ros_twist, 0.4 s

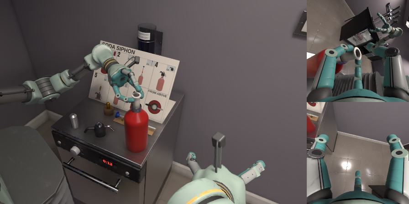R 450 -426 307, 75 17 -64, 12 -98 -13, 142, tips 0 -82 147, 71 41 147, -71 41 147. L 545 -28 260, -8 -97 -22, -3 -22 98, 34, tips 0 33 147, 19 -10 147, -18 -10 147. Base. Camera 141 -499 725, 57 54 -62, 72 -69 6

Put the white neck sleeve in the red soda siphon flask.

right_twist: {linear: {x: 0.000, y: 0.000, z: 0.000}, angular: {x: 0.00, y: 0.00, z: 0.00}}
right_gripper: {position: 0.142}
right_thumb: {thumb_x: 0.000, thumb_y: 0.000, thumb_z: 0.000}
right_index: {index_x: 0.000, index_y: 0.000, index_z: 0.000}
right_middle: {middle_x: 0.000, middle_y: 0.000, middle_z: 0.000}
left_twist: {linear: {x: 0.001, y: 0.001, z: -0.044}, angular: {x: 0.00, y: 0.00, z: 0.00}}
left_gripper: {position: 0.019}
left_thumb: {thumb_x: 0.000, thumb_y: 0.000, thumb_z: 0.000}
left_index: {index_x: 0.000, index_y: 0.000, index_z: 0.000}
left_middle: {middle_x: 0.000, middle_y: 0.000, middle_z: 0.000}
cmd_vel: {linear: {x: 0.000, y: 0.000}, angular: {z: 0.000}}
